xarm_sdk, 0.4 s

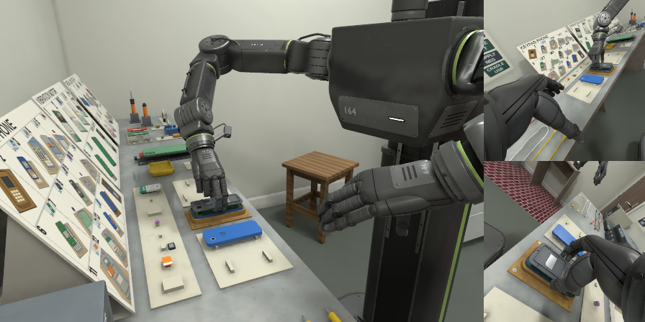R 435 -147 33, 0 2 -100, 17 99 1, 44, tips 13 10 104, 20 67 105, 6 67 105, -9 35 49, -18 35 44. L 389 200 136, -9 -41 -91, -76 62 -21, 81, tips 13 10 103, 18 -89 104, 3 -90 105, -11 -90 102, -24 -88 86. Base. Camera 704 434 353, -47 -81 -34, -86 51 -3
right.set_servo_cartesian([435.4, -146.7, 32.8, 179.1, -0.4, 170.3])
right.set_gripper_position(466)
right.move_thumb(12.6, 10.2, 104.5)
right.move_index(19.6, 66.9, 105.5)
right.move_middle(5.8, 67.0, 105.2)
right.move_ring(-8.8, 34.9, 48.7)
right.move_little(-18.3, 34.6, 44.0)
left.set_servo_cartesian([388.5, 199.9, 135.7, -167.1, -21.6, -134.0])
left.set_gripper_position(850)
left.move_thumb(12.6, 10.4, 103.3)
left.move_index(17.7, -89.0, 104.3)
left.move_middle(3.3, -89.5, 105.2)
left.move_ring(-10.5, -90.1, 102.1)
left.move_little(-23.6, -87.9, 85.7)
base.move(0.0, 0.0, 0.0)

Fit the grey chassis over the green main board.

right.set_servo_cartesian([435.1, -147.0, 28.1, 179.1, -0.4, 170.3])
right.set_gripper_position(313)
right.move_thumb(12.8, 18.3, 103.7)
right.move_index(19.2, 63.1, 105.2)
right.move_middle(5.7, 63.3, 104.4)
right.move_ring(-8.9, 35.1, 48.6)
right.move_little(-17.9, 33.9, 44.6)
left.set_servo_cartesian([388.6, 199.9, 135.7, -167.2, -21.6, -134.0])
base.move(0.1, -0.1, 0.0)
